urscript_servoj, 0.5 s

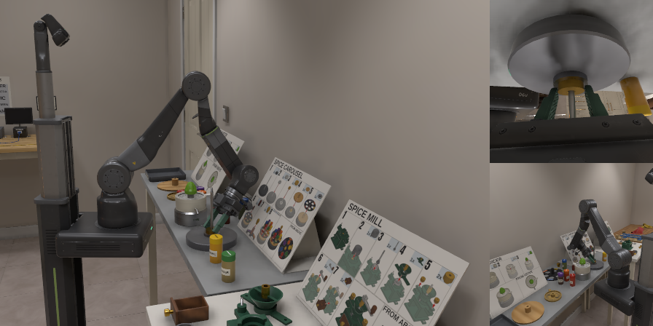R joints -5 49 98 -22 72 -18, 410 -107 53, -54 -41 -74, 61 -79 0, 43. Torso joints 491. Camera 474 -1651 641, 3 97 -22, 100 -3 2
servoj([-0.0946, 0.8468, 1.7159, -0.3846, 1.2600, -0.3092])
rq_move(155)
set_torso([0.491])

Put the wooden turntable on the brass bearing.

servoj([-0.1077, 0.8267, 1.6876, -0.3706, 1.3071, -0.3207])
rq_move(125)
